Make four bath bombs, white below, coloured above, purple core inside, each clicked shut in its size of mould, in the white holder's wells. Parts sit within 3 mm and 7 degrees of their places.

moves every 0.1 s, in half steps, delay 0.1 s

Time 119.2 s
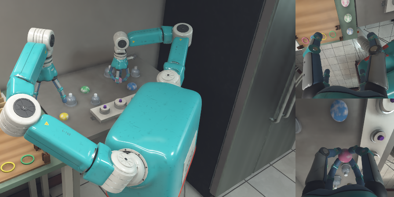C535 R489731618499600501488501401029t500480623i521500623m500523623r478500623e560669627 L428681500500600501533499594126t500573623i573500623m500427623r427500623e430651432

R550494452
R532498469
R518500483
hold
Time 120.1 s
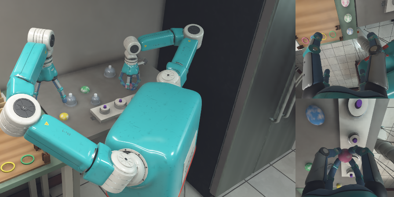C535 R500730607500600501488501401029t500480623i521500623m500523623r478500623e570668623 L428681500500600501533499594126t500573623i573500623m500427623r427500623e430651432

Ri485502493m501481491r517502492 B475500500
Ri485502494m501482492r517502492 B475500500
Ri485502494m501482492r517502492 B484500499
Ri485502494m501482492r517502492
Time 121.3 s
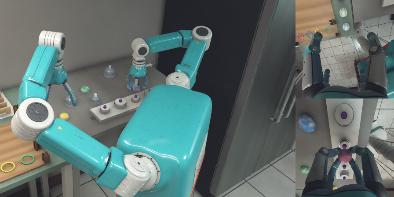C535 R510731603500600501488501401029t500480623i521500623m500523623r478500623e580668620 L438681497500600501533499594126t500573623i573500623m500427623r427500623e440651429

Ri485502494m502482492r517502492 B500500500
R501512502i485502493m502482492r517502492
R501534502i485502493m502482492r517502492
R499542503i485502493m502482492r517502492
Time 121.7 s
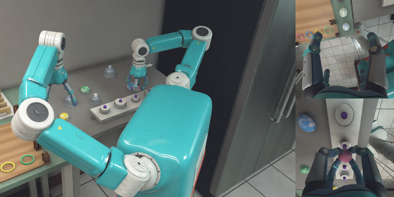C535 R510732604500600501488501401029t500480623i521500623m500523623r478500623e580668620 L438681497500600501533499594126t500573623i573500623m500427623r427500623e440651429

R501536502i485502493m502482492r517502492
R502528499i485502493m502482492r517502492
R502520499i485502493m502482492r517502492
R500512500i485502493m502482492r517502492
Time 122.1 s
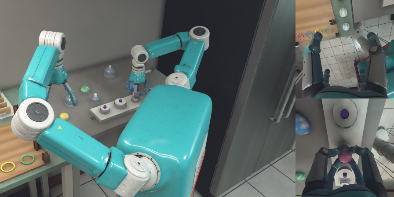C535 R510740604500600501488501401029t500480623i521500623m500523623r478500623e578669621 L438681497500600501533499594126t500573623i573500623m500427623r427500623e440651429

R500506500i485503493m502482492r517502492
R502502499i485503493m502482492r517503492
Ri485503493m502482492r517503492
Ri485503493m502482492r517503492
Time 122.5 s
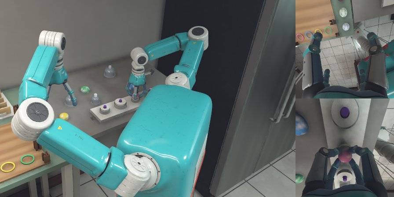C535 R510742604500600501488501401029t500480623i521500623m500523623r478500623e577669621 L438681497500600501533499594126t500573623i573500623m500427623r427500623e440651429

Ri485503493m502482492r517503492
Rt500510496i486502494m502483493r515502493
Rt500505498i494501497m501492497r507501497
Rt500499500i501500500m500501500r499500500
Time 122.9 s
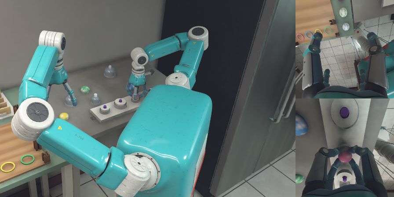C535 R510742604500600501488501401029t500480623i521500623m500523623r478500623e577669621 L438681497500600501533499594126t500573623i573500623m500427623r427500623e440651429

R500496500t500498500i502500500m500502500r498500500
R500494500t500497500i503500500m500503500r497500500
R502486499t500496500i504500500m500503500r497500500
R502478499t500490500i509500500m500509500r491500500
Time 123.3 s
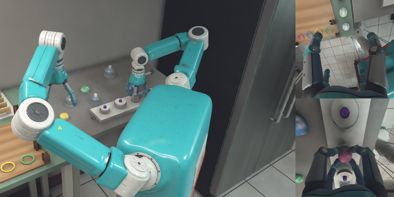C535 R509742604500600501488501401034t500478623i523500623m500525624r476500623e577669621 L438681497500600501533499594126t500573623i573500623m500427623r427500623e440651429

R492464503t500483500i517500500m500516500r484500500
R478452507t500482500i517500500m500516500r483500500
R451458513t500488500i513500500
R422474521
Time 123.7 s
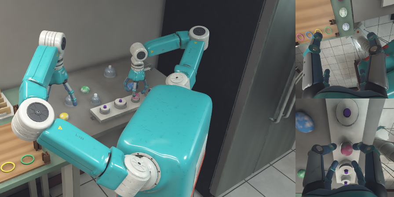C535 R507735605499600501488501401062t500462623i537500623m500538624r463500623e577669621 L438681497500600501533499594126t500573623i573500623m500427623r427500623e440651429

R406492524
R402504527
R405510527e408512511
R405514527
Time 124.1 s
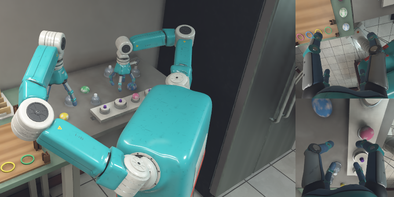C535 R488733610500600500488500401073t500457623i543500623m500543624r457500623e558671626 L438681497500600501533499594126t500573623i573500623m500427623r427500623e440651429

R404516526
R404522526
R405522527
R407522526
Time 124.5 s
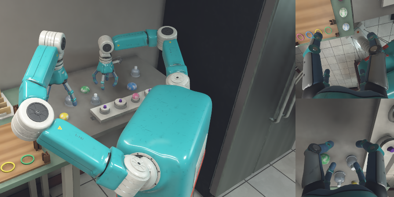C535 R467737616500600500488500401073t500457623i543500623m500544624r457500623e538675626 L438681497500600501533499594126t500573623i573500623m500427623r427500623e440651429

R417520524
R430516521
R448510516
R468506509
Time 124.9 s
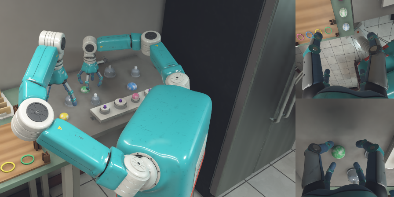C535 R449741621500600500488500401073t500457623i543500623m500544624r457500623e521681622 L438681497500600501533499594126t500573623i573500623m500427623r427500623e440651429

R484502506
R496498501
hold
hold
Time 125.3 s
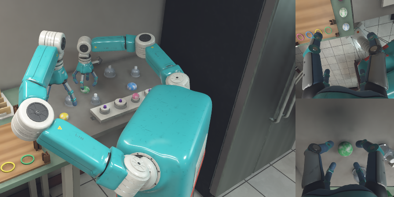C535 R444743622500600500488500401073t500457623i543500623m500544624r457500623e516683620 L438681497500600501533499594126t500573623i573500623m500427623r427500623e440651429

R502512499501500502500t500502500i498500500m500498500r502500500
R503528498t500505500i495500500m500495500r505500500
R503532498
R502528499t500505500i495500500m500495500r505500500
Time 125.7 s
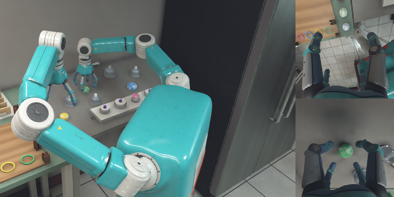C535 R444746622499600501488501401070t500458623i542500623m500542624r458500623e516684620 L438681497500600501533499594126t500573623i573500623m500427623r427500623e440651429

R502520499t500505500i495500500m500495500r505500500
R502510499t500505500i495500500m500494500r505500500
Rt500506500i495500500m500494500r505500500
Rt500506500i495500500m500494500r505500500
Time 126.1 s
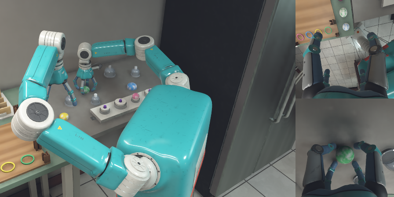C535 R444751622499600501488501401058t500465623i536500623m500536624r464500623e516686620 L438681497500600501533499594126t500573623i573500623m500427623r427500623e440651429

Rt500506500i495500500m500494500r505500500
Rt500506500i495500500m500494500r505500500
Rt500506500i495500500m500494500r505500500
Rt500506500i495500500m500494500r505500500
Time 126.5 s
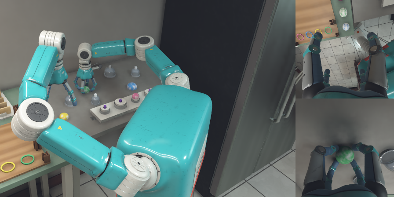C535 R444751622499600501488501401045t500472623i531500623m500530624r469500623e516686620 L438681497500600501533499594126t500573623i573500623m500427623r427500623e440651429

Rt500500499i495500500m500499499r505500500
Ri498500500r501500500
R503488501t500507498i494500498m500490497r507500498
R507476500t500513496i488500495m500484494r513500495
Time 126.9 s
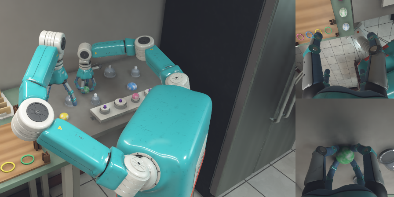C535 R444751622499600501488501401044t500472623i528500624m500529624r471500624e516686620 L438681497500600501533499594126t500573623i573500623m500427623r427500623e440651429

R527464497t500515495i483500493m500479493r518500493
R551458497
R577456497m500480493r517500493e572464524
R592460494e588462523
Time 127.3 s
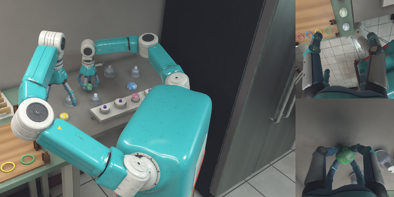C535 R449745622499600501488501401040t500474623i526500623m500528623r473500623e522683623 L438681497500600501533499594126t500573623i573500623m500427623r427500623e440651429

R599464494
R601468493
R602470494
R602472494
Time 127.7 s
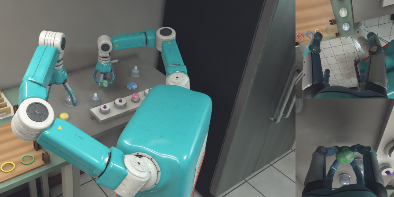C535 R470738621499600501488501401040t500474623i526500623m500528624r473500623e542675627 L438681497500600501533499594126t500573623i573500623m500427623r427500623e440651429

R602476494
R604478493
R604478493
R602478494
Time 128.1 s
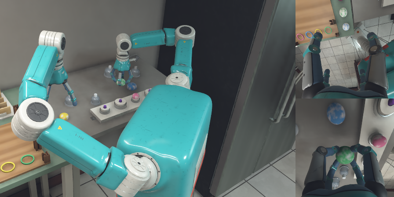C535 R492733619499600501488501401040t500474623i526500623m500528624r473500623e565671625 L438681497500600501533499594126t500573623i573500623m500427623r427500623e440651429

R602482494
R602484494e600490452
R590488495e588496451
R576492495e571498455
